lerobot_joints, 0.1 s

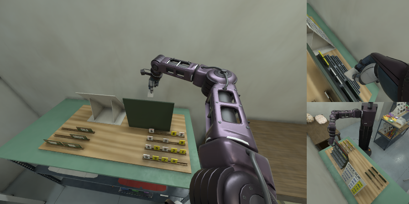R joints 110 60 -107 78 85 -70 50, 568 -366 332, -12 20 -97, 87 -46 -20, 0, tips 13 33 104, 20 46 105, 6 46 105, -8 36 47, -18 35 43. Torso joints 790. Base. Camera 120 -54 682, 63 -46 -63, -59 -81 0
{"j1.pos": 109.6, "j2.pos": 59.8, "j3.pos": -107.4, "j4.pos": 78.4, "j5.pos": 84.8, "j6.pos": -69.8, "j7.pos": 50.2, "grip.pos": 0, "thumb_x.pos": 12.9, "thumb_y.pos": 33.5, "thumb_z.pos": 103.9, "index_x.pos": 19.8, "index_y.pos": 46.3, "index_z.pos": 104.9, "middle_x.pos": 5.8, "middle_y.pos": 46.2, "middle_z.pos": 104.7, "ring_x.pos": -8.3, "ring_y.pos": 35.7, "ring_z.pos": 47.4, "little_x.pos": -18.4, "little_y.pos": 35.3, "little_z.pos": 42.7, "t1.pos": 789.5, "forward.pos": 0.0, "left.pos": 0.0, "turn_left.pos": 0.0}

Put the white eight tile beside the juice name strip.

{"j1.pos": 103.6, "j2.pos": 53.3, "j3.pos": -112.8, "j4.pos": 72.8, "j5.pos": 80.7, "j6.pos": -67.1, "j7.pos": 63.6, "grip.pos": 0, "thumb_x.pos": 13.8, "thumb_y.pos": 41.2, "thumb_z.pos": 100.8, "index_x.pos": 18.9, "index_y.pos": 42.1, "index_z.pos": 103.3, "middle_x.pos": 5.3, "middle_y.pos": 42.2, "middle_z.pos": 102.9, "ring_x.pos": -8.4, "ring_y.pos": 34.9, "ring_z.pos": 48.0, "little_x.pos": -18.2, "little_y.pos": 35.3, "little_z.pos": 42.7, "t1.pos": 790.3, "forward.pos": 0.1, "left.pos": 0.1, "turn_left.pos": 0.0}
